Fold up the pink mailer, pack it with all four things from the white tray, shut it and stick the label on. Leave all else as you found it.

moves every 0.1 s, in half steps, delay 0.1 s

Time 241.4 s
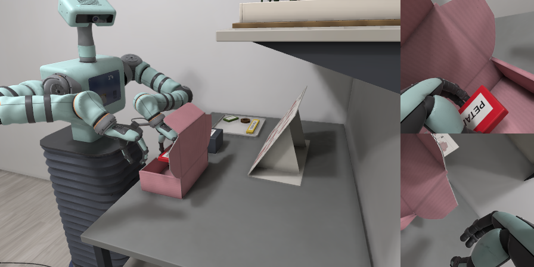C523 R448594430517598496595483475026t513520604i518559606m504558606e349547411 L465617481500600501409500541050t513494605i518431605m503431605e472584558

L499496497
hold
hold
hold
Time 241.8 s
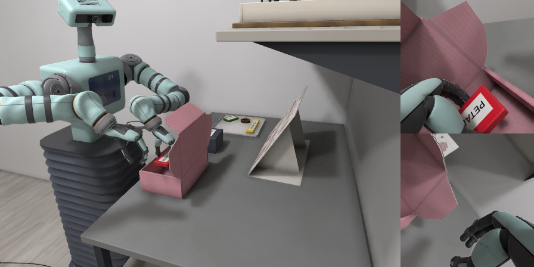C523 R448594430517598496595483476026t513520604i518559606m504558606e349548411 L464617476500600500409500542050t513494605i518431605m503431605e470583555

hold
L499500502
hold
L500498504
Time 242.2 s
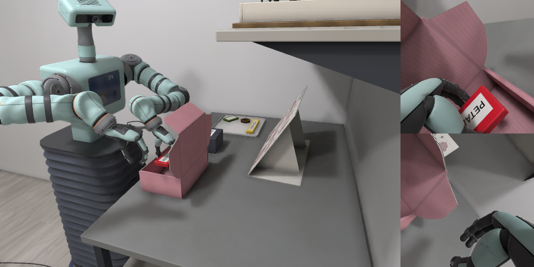C523 R448594430517598496595483476026t513520604i518559606m504558606e349547411 L464617476500600500409500542050t513494605i518431605m503431605e470584555

hold
hold
L499534502
L500570500500502500500
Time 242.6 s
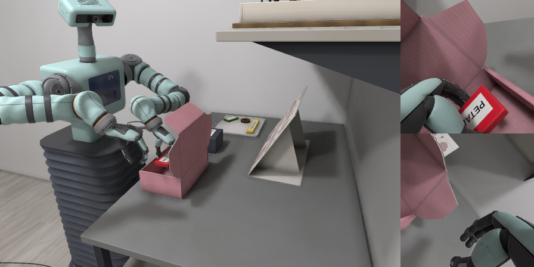C523 R448594430517598496595483476026t513520604i518559606m504558606e349547411 L464617476500600500409500542050t513494605i518431605m503431605e470584555

L501580503
L500576504
L498556504
L498534504
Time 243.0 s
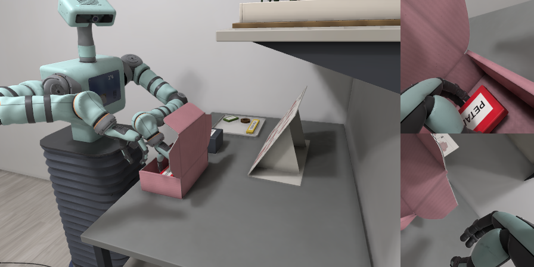C523 R448594430517598496595483476026t513520604i518559606m504558606e349547411 L464634476500600500409500542050t513494605i518431605m503431605e467591557

L499516502
L499508502
hold
Lt500482498i499510499m501506499
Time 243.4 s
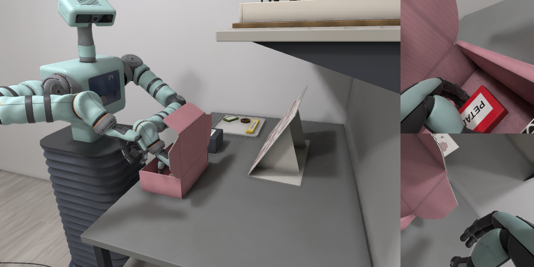C523 R448594430517598496595483476026t513520604i518559606m504558606e349547411 L464640476500600500409500542050t513494605i518431605m503431605e466593558

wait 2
Lt500491500i500505500m500503500
Lt501500500i501500500m499500500
Lt500501500i500499500m500499500
Lt500501500i500499500m500498500
Lt500501500i500498500m500498500
Lt500502500i500497500m500497500
Lt500507500i500491500m500490500
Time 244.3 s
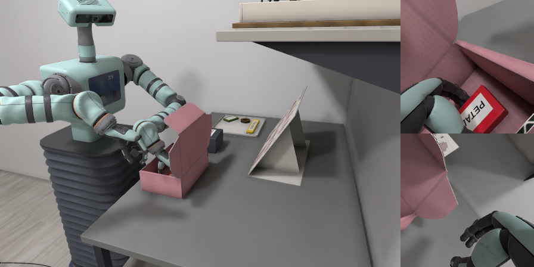C523 R448594430517598496595483476026t513520604i518559606m504558606e349548411 L464640476500600500409500542055t513496605i518429605m504429605e466593558

Lt500506500m500489500
Lt500502500i500495500m500490500
Lm500494499
L498474504
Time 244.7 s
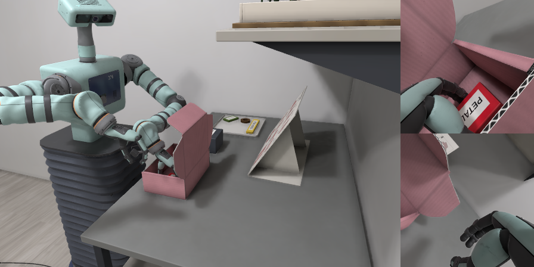C523 R448594430517598496595483476026t513520604i518559606m504558606e349548411 L464640476500600500409500542070t513502605i518420605m504419605e466593558

L496430505m500501500e513472495
L500402518m500504501e523462502
L508402539e531466519
L517418561500502500500
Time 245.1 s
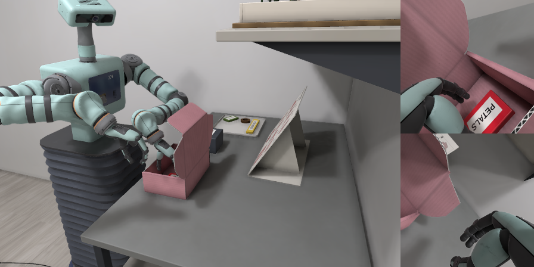C523 R448594430517598496595483476026t513520604i518559606m504558606e349547411 L464628478500600500409500542070t513501605i518420606m504418605e469589558

L525438581500504500500m500501500
L532458595502508501500
L534476601502508501500
L537488602503508499500
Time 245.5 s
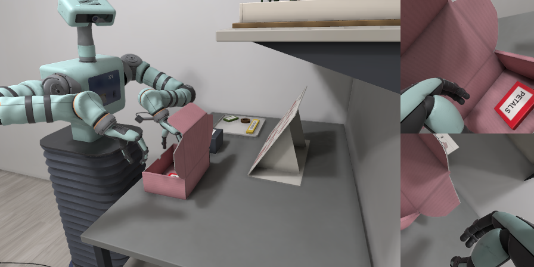C523 R448594430517598496595483476026t513520604i518559606m504558606e349548411 L469614494500600499411500546068t513501605i518420606m504420606e478585572

L537496602503508499500
L539500603502510501500
L541500604502510501500
L541500604500508500500
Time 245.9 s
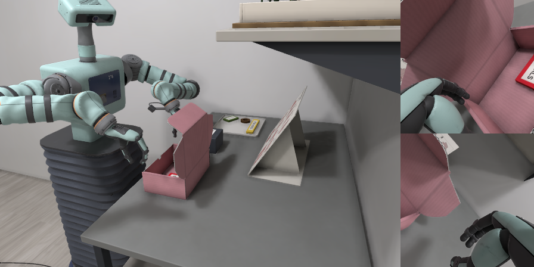C523 R448594430517598496595483476026t513520604i518559606m504558606e349547411 L477613516500600500414500552068t513501605i518420606m504420606e481585597

L540500601500508500500e472494624
L543500600503508499500e463486620
L544500599503508499500e456474614
L544498599500508500500
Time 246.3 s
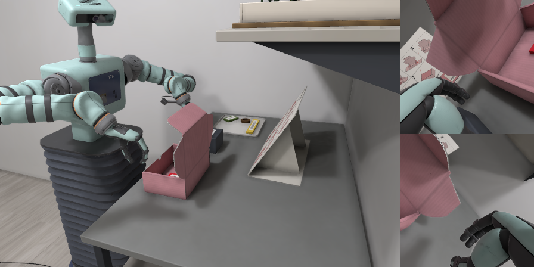C523 R448594430517598496595483476026t513520604i518559606m504558606e349547411 L486613538500600500418500557068t513501605i518420606m504420606e475582625

L545498599500508500500
L546498598500510500500
L547498596500510500500
L547498596500508500500
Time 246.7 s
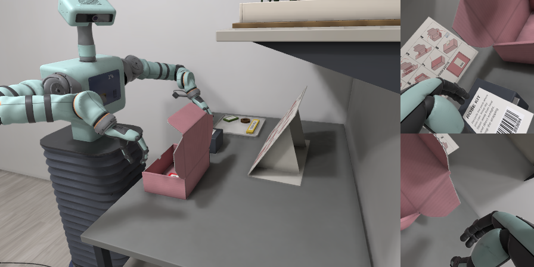C523 R448594430517598496595483476026t513520604i518559606m504558606e349548411 L496613560500600500422500563068t513501605i518420606m504420606e462572648

L547498596500508500500
L545498595500510500500
L545498595501510498500
L547498596501508498500
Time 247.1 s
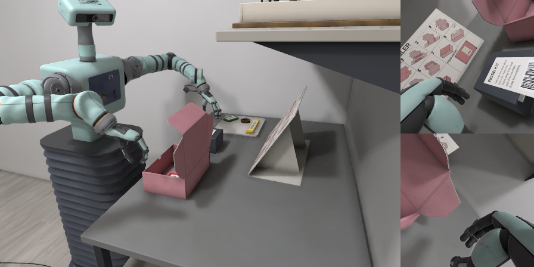C523 R448594430517598496595483476026t513520604i518559606m504558606e349548411 L506613581499600499427500568068t513501605i518420606m504420606e450557659

L547498596501508498500
L547498596501510498500e486490506
L547502596502510501500e490512506
L545504595502508501500e498530504
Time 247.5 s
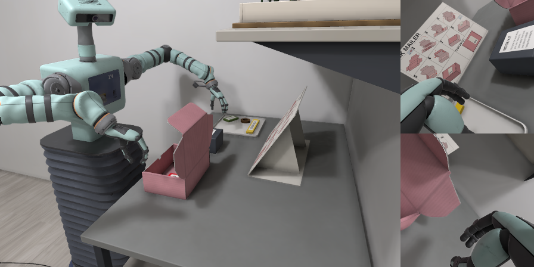C523 R448594430517598496595483476026t513520604i518559606m504558606e349548411 L517613602500600499432501573068t513501605i518420606m504420606e445549661

L545504595501510498500
L546510593501510498500
L544520592503508499500
L539538581503508499500
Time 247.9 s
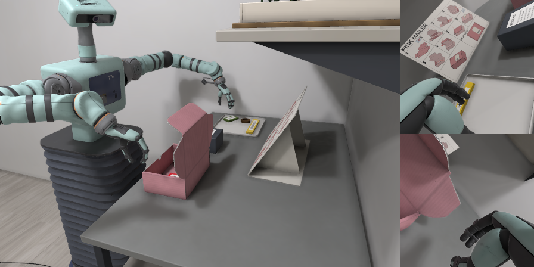C523 R448594430517598496595483476026t513520604i518559606m504558606e349548411 L527615624500600499437501577068t513501605i518420606m504420606e445558662

L531562566
L520560541
L508530515
hold
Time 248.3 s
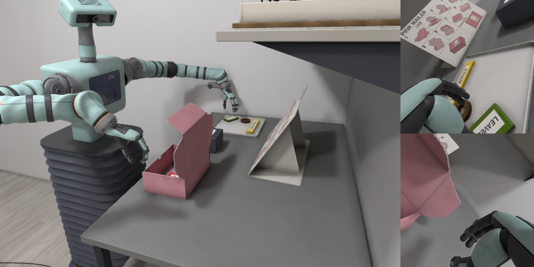C523 R449594430517598496595483476026t513520604i518559606m504558606e349548411 L534627639500600499439501580068t513501605i518420606m504420606e451572657

hold
hold
hold
hold
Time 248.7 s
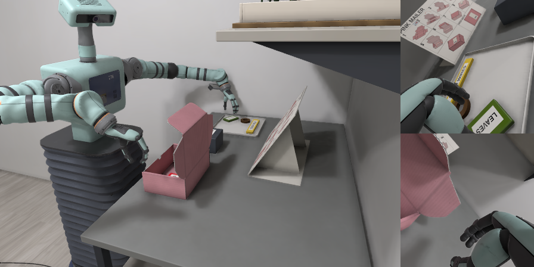C523 R448594430517598496595483476026t513520604i518559606m504558606e349547411 L535628639500600500439500580068t513501605i518420606m504420606e451572657

L497498496
hold
hold
hold
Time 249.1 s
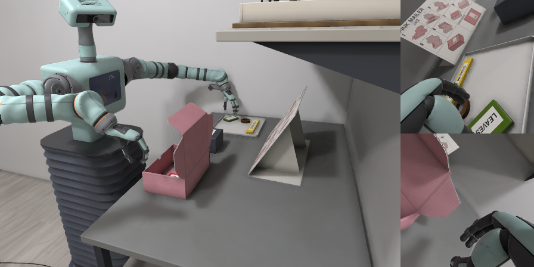C523 R449594430517598496595483476026t513520604i518559606m504558606e349548411 L535628639500600500439500580068t513501605i518420606m504420606e451572657

L500510500t500499500
L502526501t500493501i500504501m500502500
L504530502500502500500t500499500i500501500m499500500
L502530501t500493500i500504500m500502499
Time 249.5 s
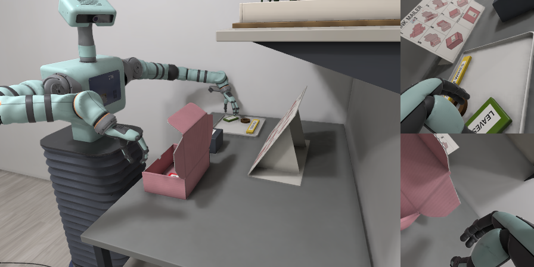C523 R448594430517598496595483476026t513520604i518559606m504558606e349548411 L535632639500600500440500580064t513498605i518422606m504421606e452574656

L500528500500500500500t499501499i500499499
L497524501t500498500i500501500m500502500
L497518501t500503500i500499500m500500501
L497512501
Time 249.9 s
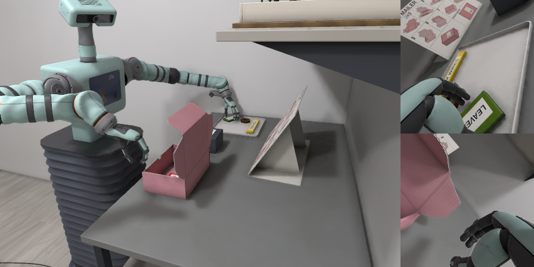C523 R449594430517598496595483476026t513520604i518559606m504558606e349547411 L535638639500600500440500580061t513496605i518423606m503423605e453579653

L498504499
Lt500501500
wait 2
Lt500496500i500504500m500504500
hold
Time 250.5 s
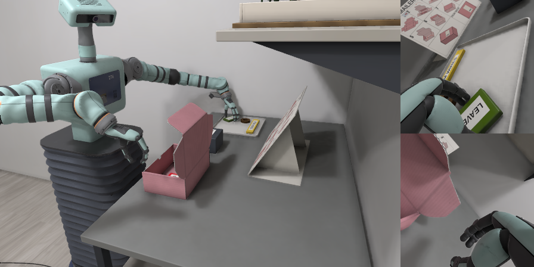C523 R448594430517598496595483476026t513520604i518559606m504558606e349548411 L536640639500600500440500580063t513498605i518423606m504422606e453580653

Lm500505500
Lt500497500i500504500m500505500
Lt500497500i500504500m500505500
Lt500497500i500504500m500505500
